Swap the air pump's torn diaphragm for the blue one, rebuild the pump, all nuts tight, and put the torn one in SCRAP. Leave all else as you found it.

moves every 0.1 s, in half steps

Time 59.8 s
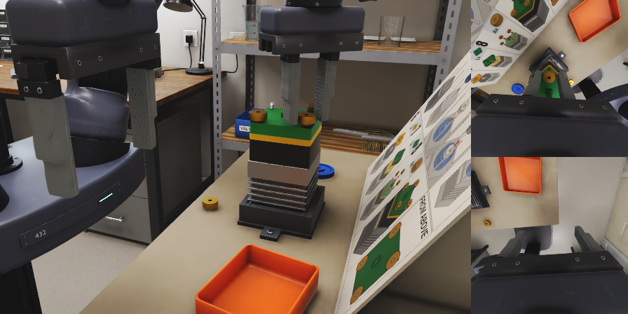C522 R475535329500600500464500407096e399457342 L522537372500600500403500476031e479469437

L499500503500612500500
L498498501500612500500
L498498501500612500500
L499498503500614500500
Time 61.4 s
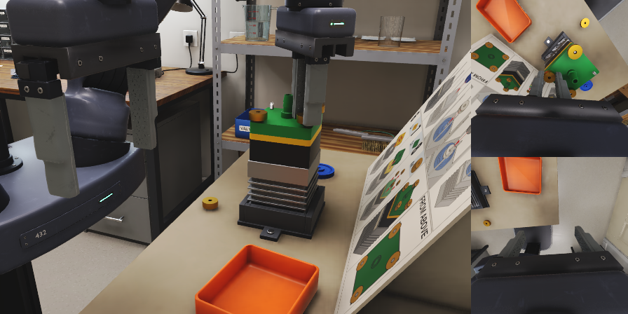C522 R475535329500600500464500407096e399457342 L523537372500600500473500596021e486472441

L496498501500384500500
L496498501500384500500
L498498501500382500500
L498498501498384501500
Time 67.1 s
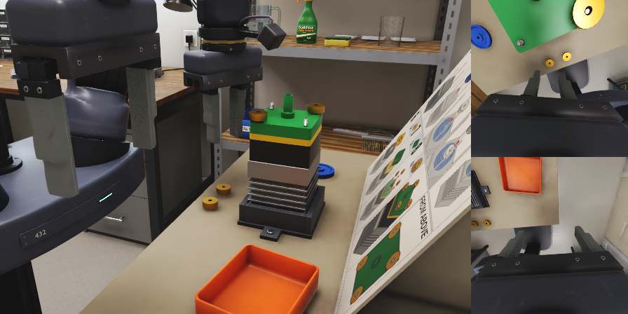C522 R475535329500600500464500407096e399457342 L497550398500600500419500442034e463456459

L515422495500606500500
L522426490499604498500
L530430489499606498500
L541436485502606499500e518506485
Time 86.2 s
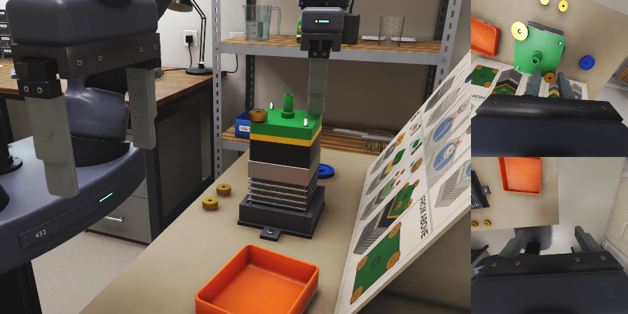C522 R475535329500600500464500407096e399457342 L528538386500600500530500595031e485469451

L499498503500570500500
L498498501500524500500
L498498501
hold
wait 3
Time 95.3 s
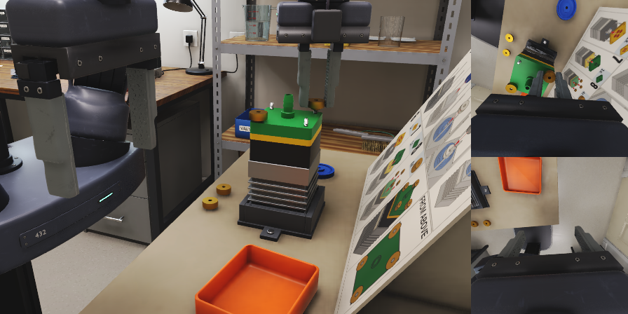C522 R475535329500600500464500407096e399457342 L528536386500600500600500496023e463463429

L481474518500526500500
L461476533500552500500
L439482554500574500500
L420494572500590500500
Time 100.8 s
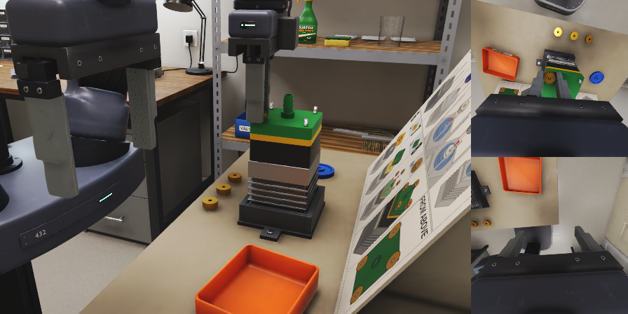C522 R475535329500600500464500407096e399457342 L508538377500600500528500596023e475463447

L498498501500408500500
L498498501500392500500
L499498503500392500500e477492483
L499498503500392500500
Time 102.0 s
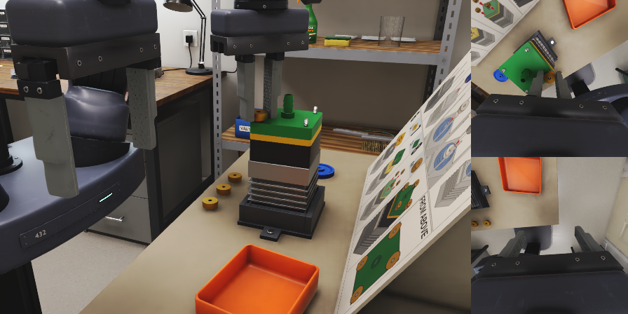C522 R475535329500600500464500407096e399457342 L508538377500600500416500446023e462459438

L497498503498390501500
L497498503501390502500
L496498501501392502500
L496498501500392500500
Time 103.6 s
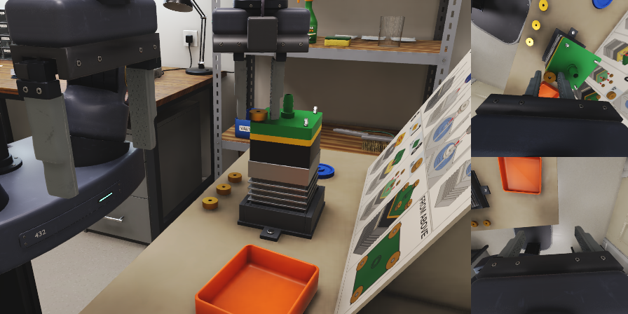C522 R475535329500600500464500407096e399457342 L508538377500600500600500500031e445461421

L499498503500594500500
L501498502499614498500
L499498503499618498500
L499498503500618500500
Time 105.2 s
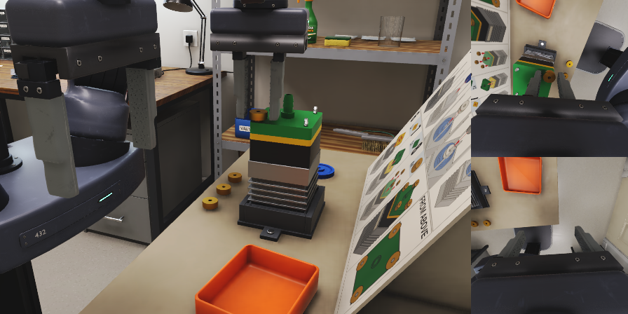C522 R475535329500600500464500407096e399457342 L508538377500600500403500524031e468460442

L498498501500616500500e515506507
L499498503500618500500
L498498501499616498500
L499498503499620498500
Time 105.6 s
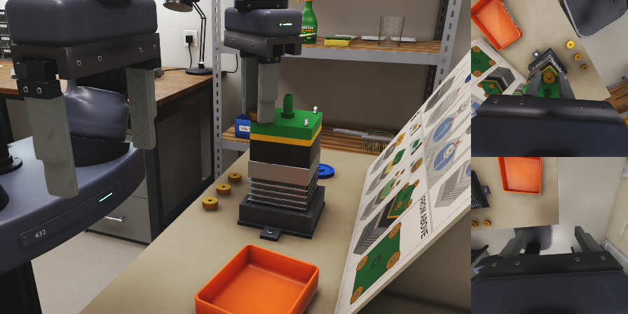C522 R475535329500600500464500407096e399457342 L508538377500600500468500595031e471462445

L499498503500618500500
L498500501500618500500
L498500501500608500469
L499500503500570500500
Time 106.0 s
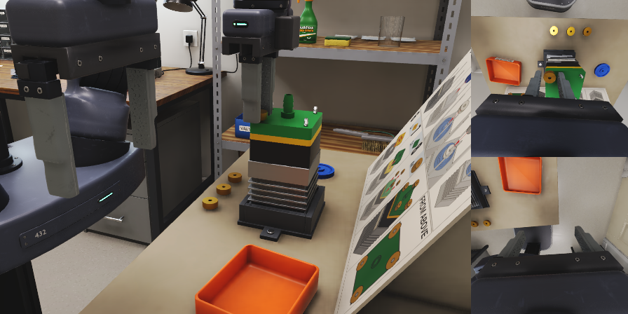C522 R475535329500600500464500407096e399457342 L508538377500600500552500586031e476464447

hold
L498498501500502500500
hold
L498498501
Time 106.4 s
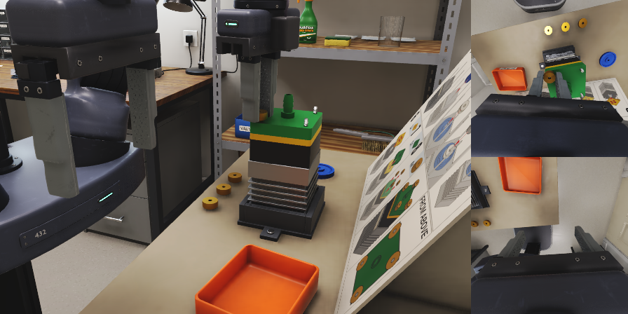C522 R475535329500600500464500407096e399457342 L508538377500600500561500580022e477464448

L498498501500492500500
L498498501500450500500
L498498501500406500500
L498498501500388500500
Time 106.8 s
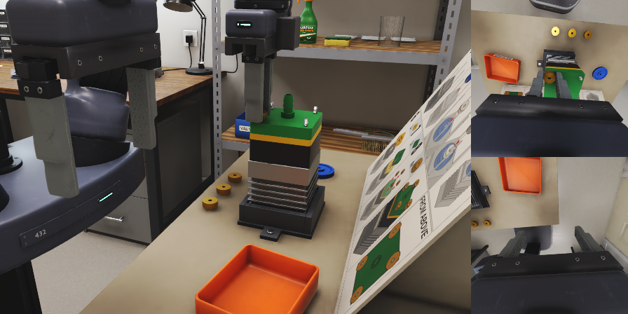C522 R475535329500600500464500407096e399457342 L508538377499600500527500596022e475463447

L498498501500384500500
L498498501500384500500e475490484
L498498501500384500500
L498498501500380500500
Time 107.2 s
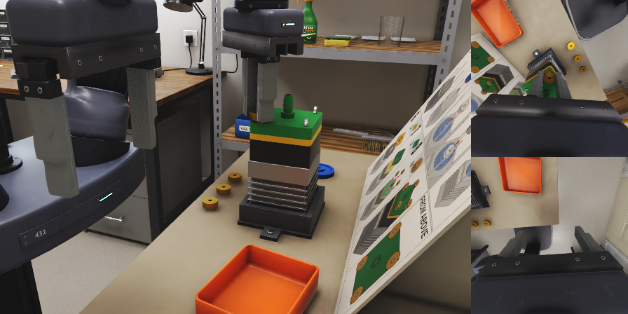C522 R475535329500600500464500407096e399457342 L508538377499600500452500588022e470461444

L498498501500382500500
L498498501500382500500
L498498501500384500500
L498498501500384500500
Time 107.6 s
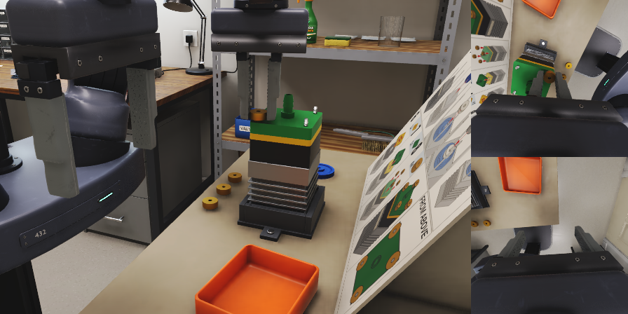C522 R475535329500600500464500407096e399457342 L508538377500600500400500505022e466460441

L498498501500384500500
L499498503500382500500e474498475
L497498503500382500500
L496498501500382500500
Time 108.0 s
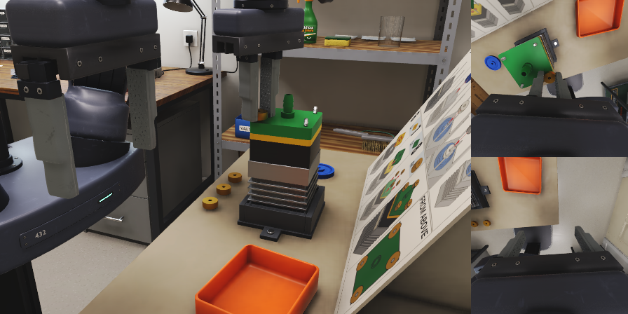C522 R475535329500600500464500407096e399457342 L508538377500600500434500425021e460459436

L496498501500384500500
L496498501500384500500
L496498501498384501500
L496498501498384501500
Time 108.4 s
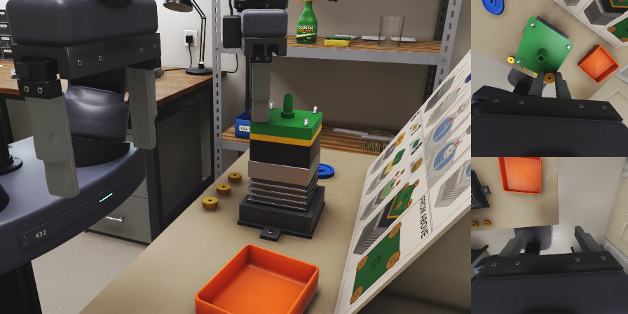C522 R475535329500600500464500407096e399457342 L508538377500600500516500401021e455459432

L496498501498382501500e471506468
L498498501498380501500
L498498501500382500500
L498498501500384500500
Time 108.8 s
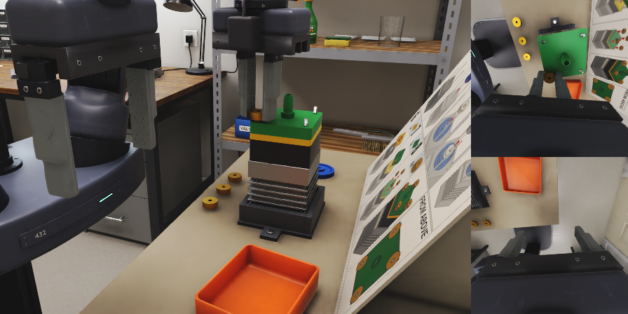C522 R475535329500600500464500407096e399457342 L508538377500600500587500451021e449460425

L498498501500390500510
L498498501500434500500
L498498501500478500500
L499500503500496500500
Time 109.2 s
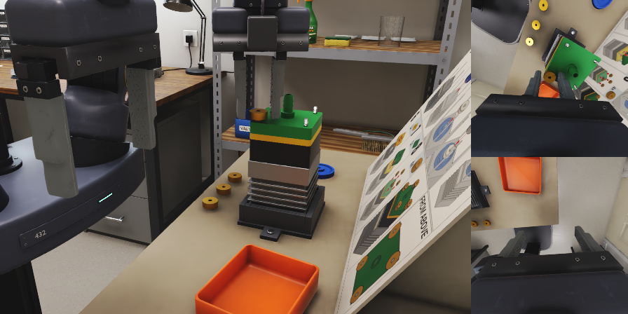C522 R475535329500600500464500407096e399457342 L508538377500600500600500502031e445462421

hold
hold
L499498503
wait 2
L499500503500550500500
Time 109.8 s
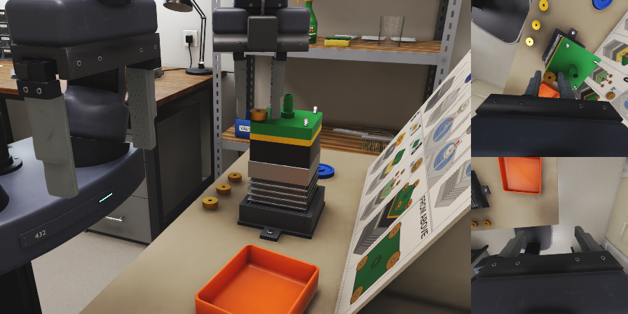C522 R475535329500600500464500407096e399457342 L508538377500600500600500497031e445462421

L499500503500600500500
L499498503500616500500
L499498503500618500500
L499498503500618500500
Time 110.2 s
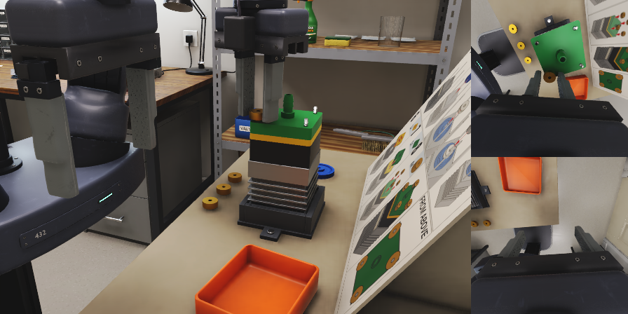C522 R475535329500600500464500407096e399457342 L508538377500600500561500421031e451460428

L499498503500618500500e523496522
L499498503500616500500
L498498501500618500500
L498500501500616500500
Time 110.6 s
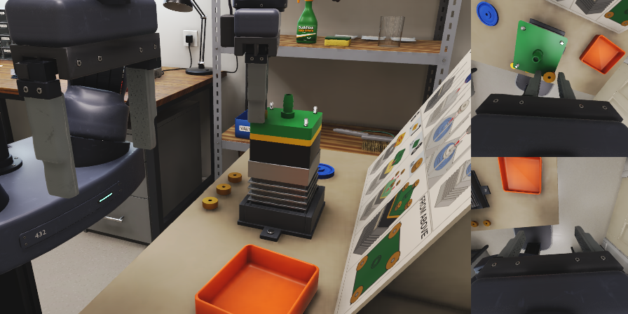C522 R475535329500600500464500407096e399457342 L508538377500600500487500401031e457459433

L501498502500616500500
L499498503500616500500
L499498503500618500500
L499498503500618500500
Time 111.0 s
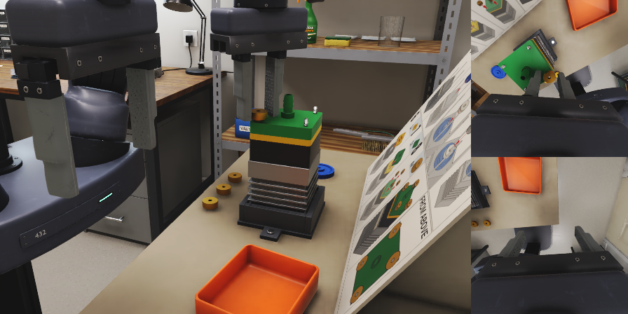C522 R475535329500600500464500407096e399457342 L508538377500600500409500458031e462459438

L498500501500616500500
L498500501500616500500e519504510
L499498503500618500500
L499498503500618500500
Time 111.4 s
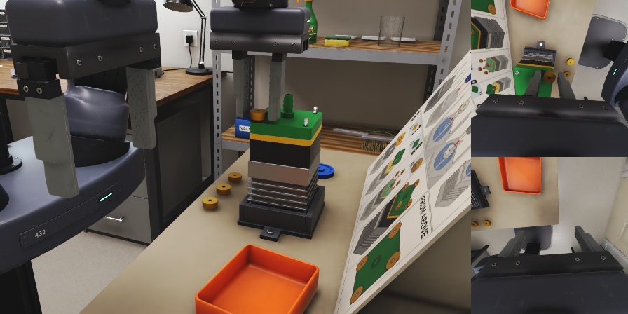C522 R475535329500600500464500407096e399457342 L508538377500600500406500534031e467460441

L499500503500618500500
L498500501500616500500
L498498501500614500500
L499498503500616500500
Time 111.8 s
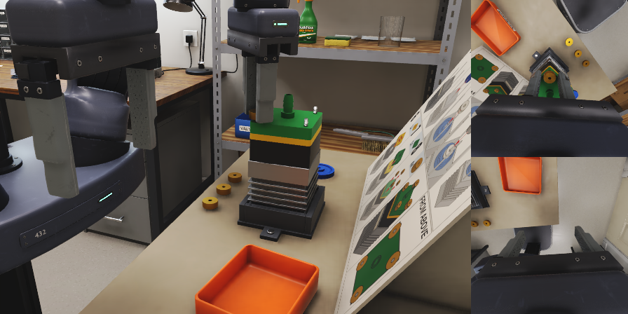C522 R475535329500600500464500407096e399457342 L508538377500600501467499595031e472462445

L499498503500620500500
L498500501498618501500e516508509
L498500501498610501469
L499498503499568498500
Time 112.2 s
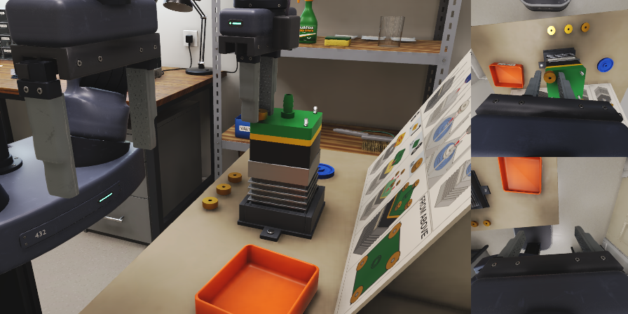C522 R475535329500600500464500407096e399457342 L508538377500600500557500582031e476464447

L499498503500524500500
L498498501500504500500
hold
hold
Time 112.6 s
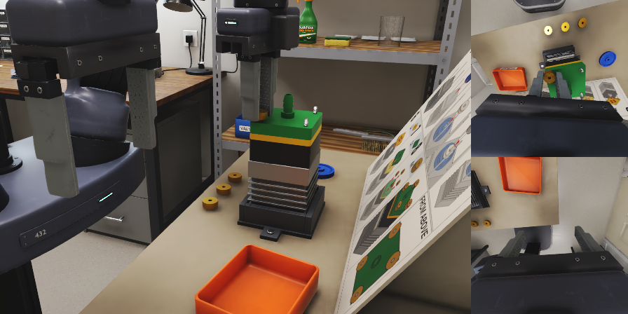C522 R475535329500600500464500407096e399457342 L508538377500600500561500579022e476464447

L498500501500490500500
L498500501500450500500
L498500501500406500500
L498500501500386500500
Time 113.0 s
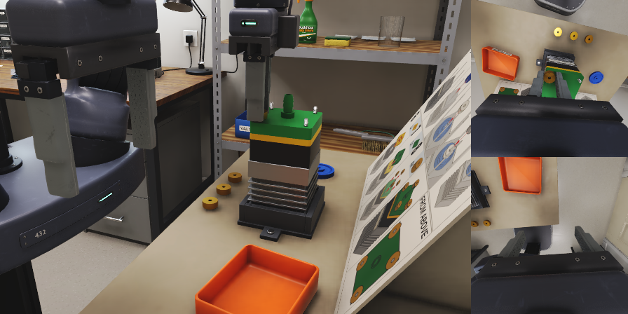C522 R475535329500600500464500407096e399457342 L508538377500600500517500598022e475463446

L498500501500384500500
L498500501500380500500
L498500501500380500500
L498500501500384500500
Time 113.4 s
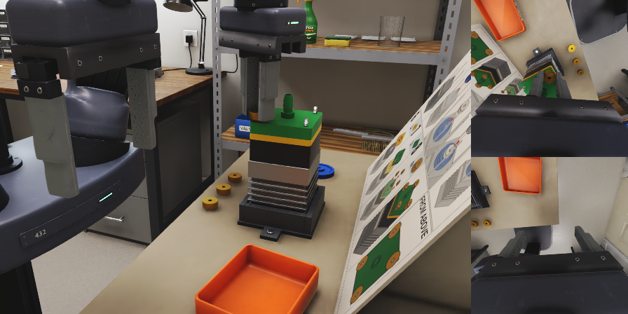C522 R475535329500600500464500407096e399457342 L508538377500600500433500575022e470461444

L498500501500382500500
L498500501500382500500e476494481
L499500503500382500500
L499500503500382500500
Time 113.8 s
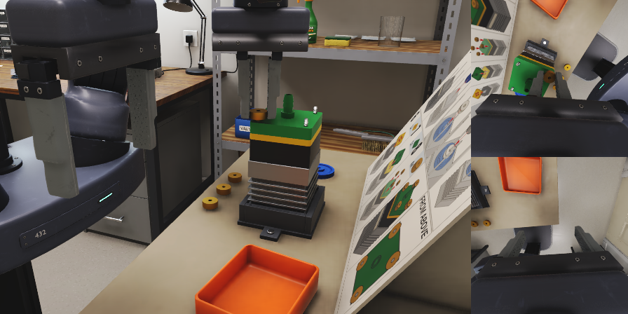C522 R475535329500600500464500407096e399457342 L508538377500600500400500495022e465460441

L498500501500384500500
L498500501500380500500
L498500501500384500500
L498500501500384500500e474498475
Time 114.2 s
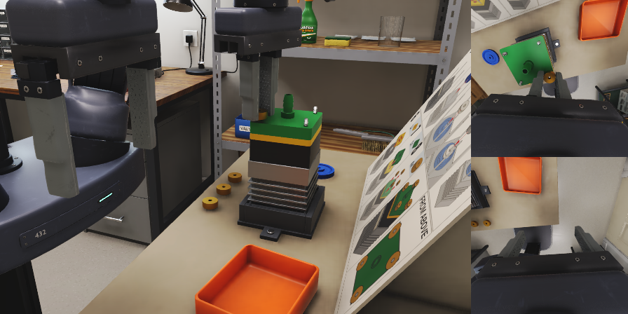C522 R475535329500600500464500407096e399457342 L508538377500600500433500426022e461459437

L498500501498380501500
L498500501498384501500
L498500501500382500500
L498500501500382500500
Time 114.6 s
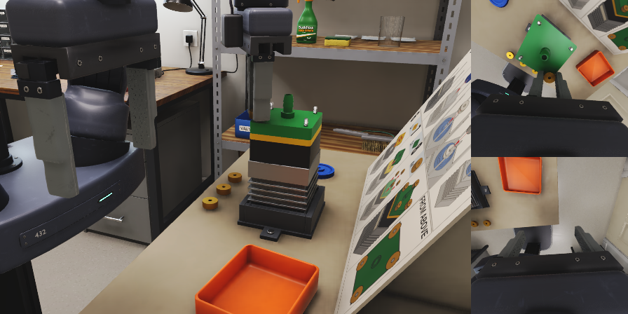C522 R475535329500600500464500407096e399457342 L508538377500600500528500404022e455459432

L498500501500380500500e470506470
L498500501500384500500
L498500501500384500500
L498500501500380500500
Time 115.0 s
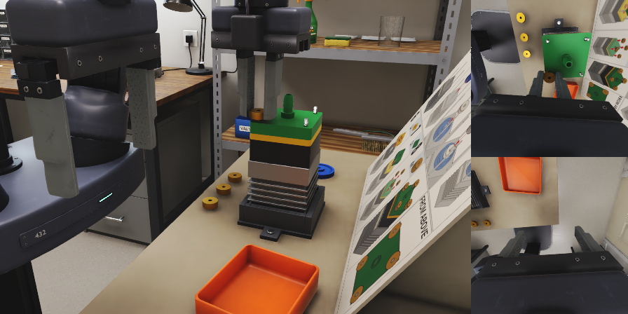C522 R475535329500600500464500407096e399457342 L508538377500600500592500461022e449460426

L498498501500392500510
L498498501500432500509
L498498501499478498500
hold
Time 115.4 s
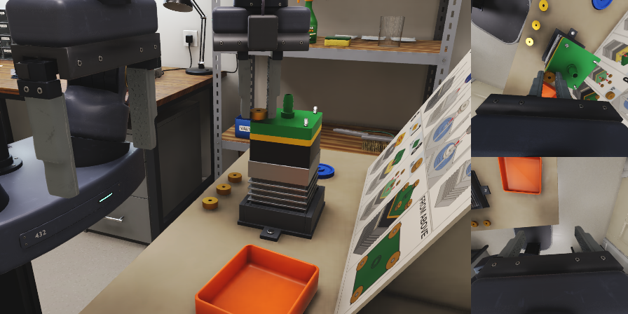C522 R475535329500600500464500407096e399457342 L508538377500600500600500502028e446461422

L498500501500500500500
L499500503
L499498504500508500500
L499498504500550500500
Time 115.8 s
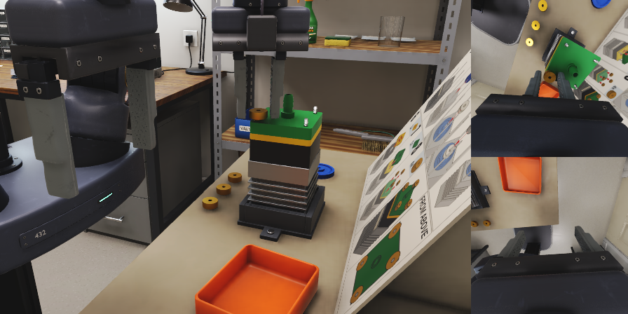C522 R475535329500600500464500407096e399457342 L508538377500600500600500500031e446461422

L499500503500596500500e520492520
L501500502500616500500
L498498501500616500500
L499498503500618500500
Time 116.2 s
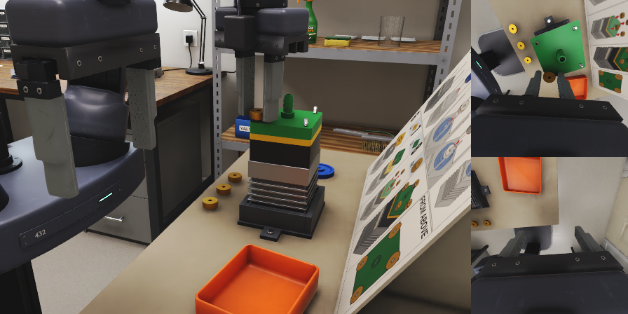C522 R475535329500600500464500407096e399457342 L508538377500600500561500421031e451459427

L499498503500618500500
L499498503500618500500
L499498503500620500500
L499500503500616500500
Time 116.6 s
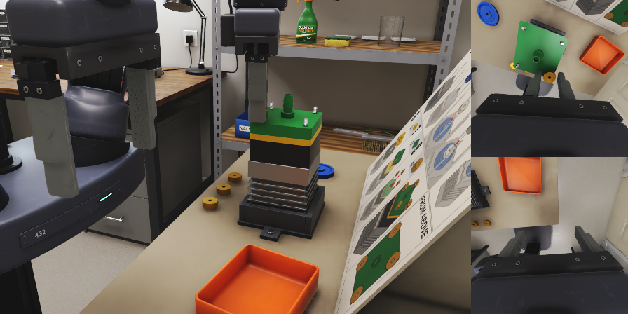C522 R475535329500600500464500407096e399457342 L508538377500600500476500403031e457459434

L498498501500618500500e523502517
L498498501500616500500
L499498503500616500500
L499500503500620500500
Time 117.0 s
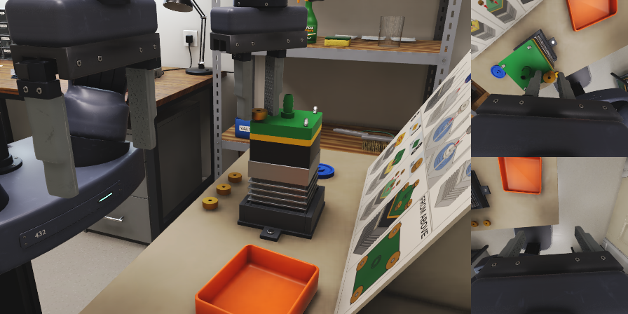C522 R475535329500600500464500407096e399457342 L508538377500600500409500458031e462459438

L499500503500618500500
L499498503500616500500
L498498501500616500500e519506510
L498498501500618500500
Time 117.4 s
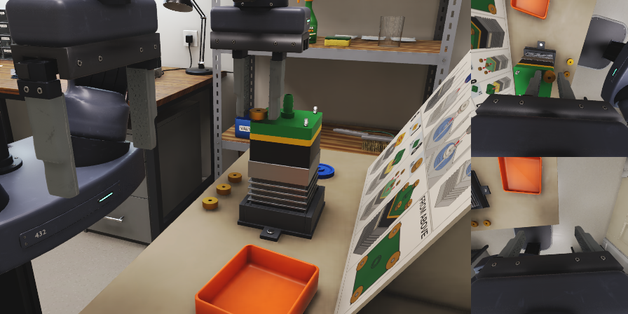C522 R475535329500600500464500407096e399457342 L508538377500600500411500545031e467460442

L498500501500618500500
L499500503500616500500
L499498503500618500500
L499498503499618498500
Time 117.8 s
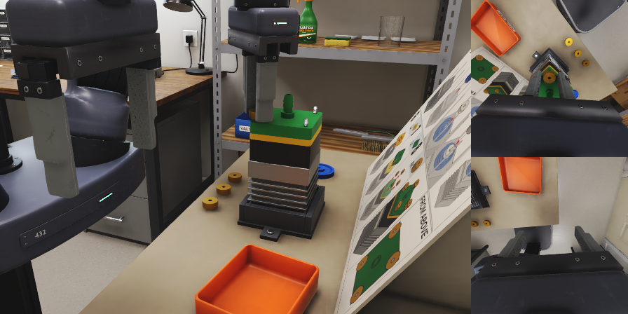C522 R475535329500600500464500407096e399457342 L508538377500600500479500598031e472462445

L499500503499616498500
L498498501500616500500
L498498501500608500469e515508505
L498500501500568500500
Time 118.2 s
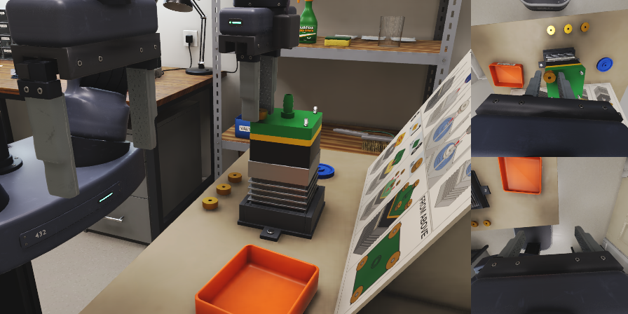C522 R475535329500600500464500407096e399457342 L508538377500600500557500582031e476464447

L498500501500524500500
L499498503
L498498501
hold
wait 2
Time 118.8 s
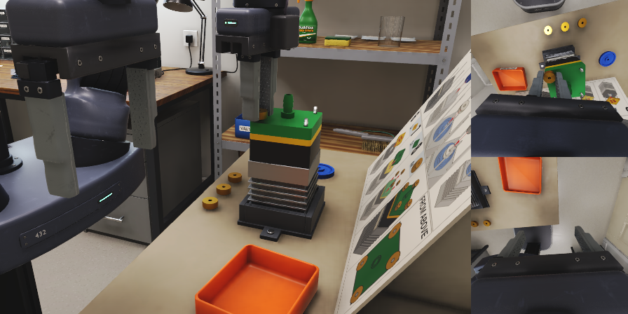C522 R475535329500600500464500407096e399457342 L508538377500600500561500579022e476464447

L498498501500450500500
L498498501498400501500
L498498501498384501500
L498498501500380500500
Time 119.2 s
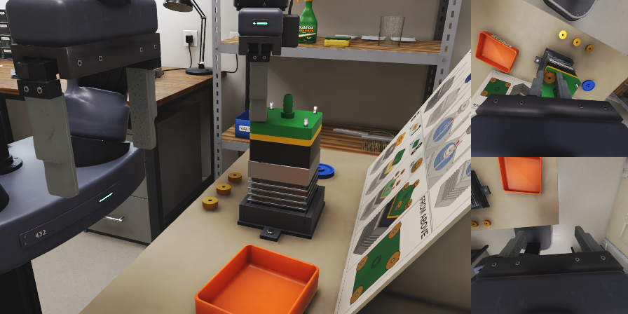C522 R475535329500600500464500407096e399457342 L508538377500600500495500600022e474462446

L498498501500382500500
L498498501500382500500
L499498503500382500500
L499498503500382500500
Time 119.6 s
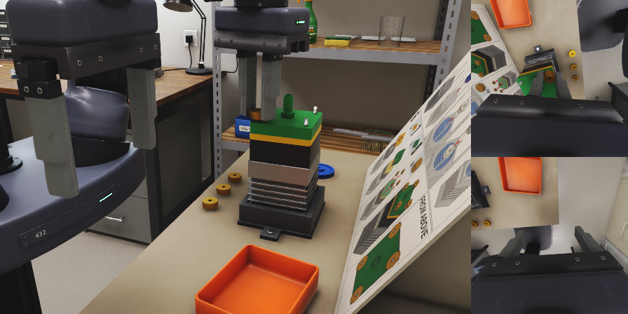C522 R475535329500600500464500407096e399457342 L508538377500600500418500558022e469461443

L499498503500382500500e475494479
L499498503500384500500
L499498503500380500500
L499498503500380500500
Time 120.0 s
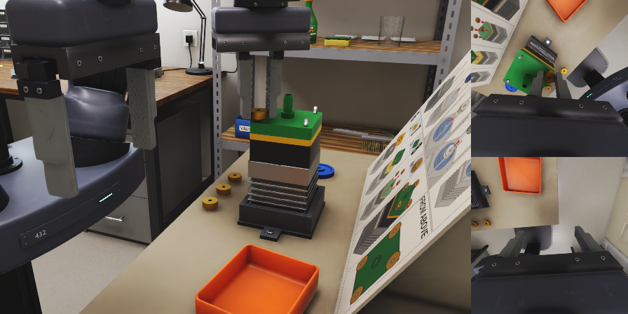C522 R475535329500600500464500407096e399457342 L508538377500600500404500472022e464459440

L499498503501384502500
L498498501501382502500
L498498501500384500500
L498498501500384500500e472498476
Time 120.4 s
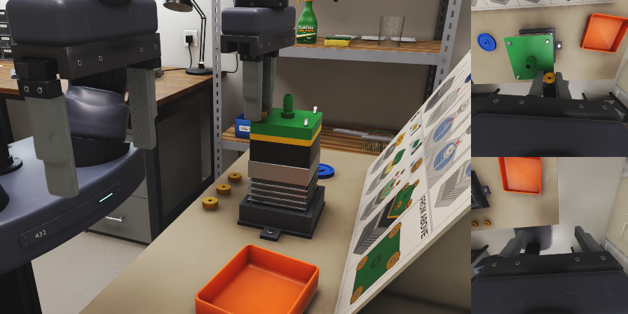C522 R475535329500600500464500407096e399457342 L508538377500600500451500413022e460459436

L498498501500382500500
L498498501500384500500
L498498501500384500500
L498498501500384500500
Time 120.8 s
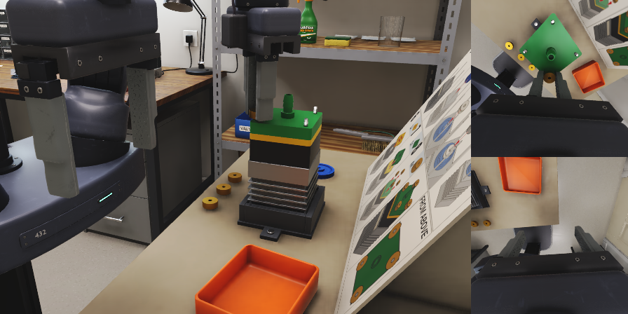C522 R475535329500600500464500407096e399457342 L508538377500600500548500412022e454459430

L498498501500382500500
L498498501500382500500e469508467
L498498501500380500500
L498498501500390500510
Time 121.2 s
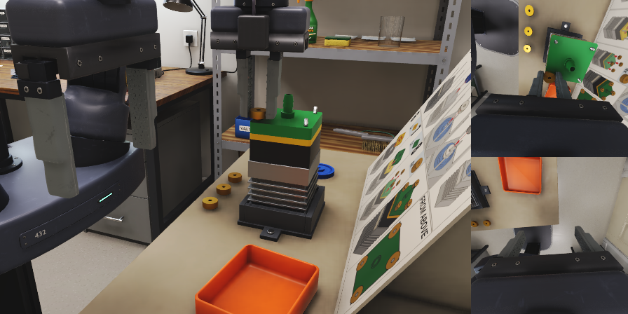C522 R475535329500600500464500407096e399457342 L508538377500600500599500483022e448460424

L498498501500432500509
hold
hold
hold
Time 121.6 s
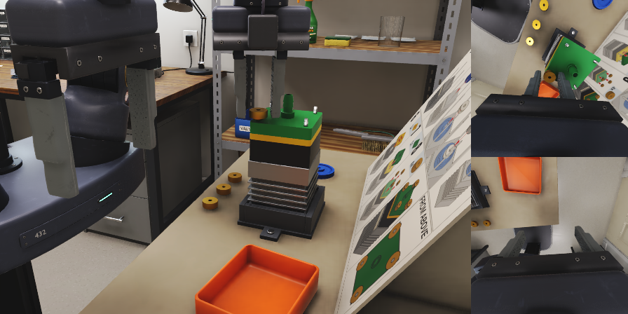C522 R475535329500600500464500407096e399457342 L508537377500600500600500502032e446461421

hold
L499500504500508500500
L499500503500548500500
L499498503500590500500
